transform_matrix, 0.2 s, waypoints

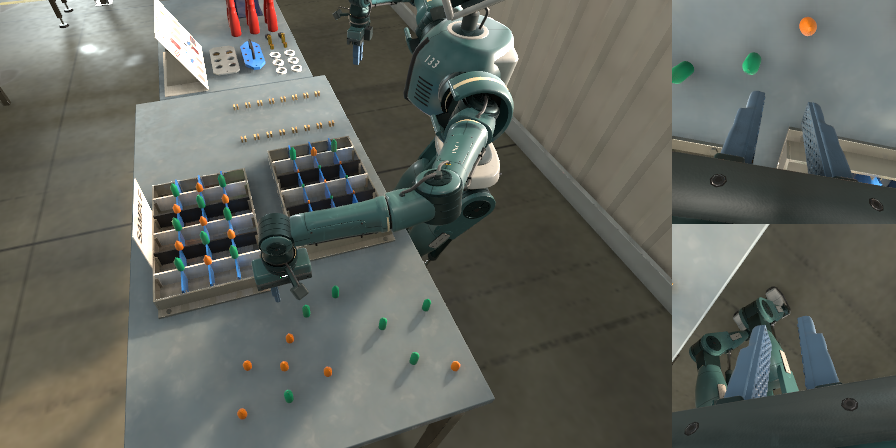R 267 -358 171, 0 0 -100, -38 -93 0, 24. L 488 550 119, 0 -1 -100, 97 25 0, 32. Base. Camera 398 1015 898, -3 -65 -76, -100 4 0
right matrix: 0.926 -0.379 -0.002 0.267 -0.379 -0.926 0.003 -0.358 -0.003 -0.002 -1.000 0.171; gripper: 0.024
left matrix: -0.251 0.968 -0.002 0.488 0.968 0.251 -0.011 0.550 -0.010 -0.004 -1.000 0.119; gripper: 0.032
base: 0.000 0.000 0.000

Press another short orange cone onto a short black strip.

right matrix: 0.926 -0.378 -0.002 0.267 -0.378 -0.926 0.003 -0.358 -0.003 -0.002 -1.000 0.171
left matrix: -0.249 0.968 -0.002 0.489 0.968 0.249 -0.004 0.587 -0.004 -0.003 -1.000 0.088
